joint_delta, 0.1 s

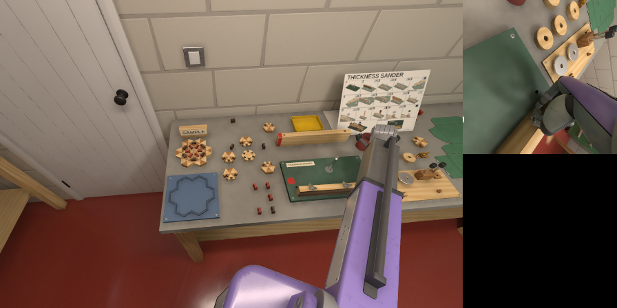R joints 13 82 186 -19 -93 44, 633 -173 48, -55 27 -79, 32 -81 -49, 0, tips 16 34 121, 16 60 122, 6 33 81, -8 28 71, -17 31 64. Torso joints 699. Base. Camera 27 195 831, 57 20 -80, 33 -94 0

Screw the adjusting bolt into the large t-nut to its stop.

R462489470396556584500t501514495i502488497m501499496r500499496l501500496 B500500500
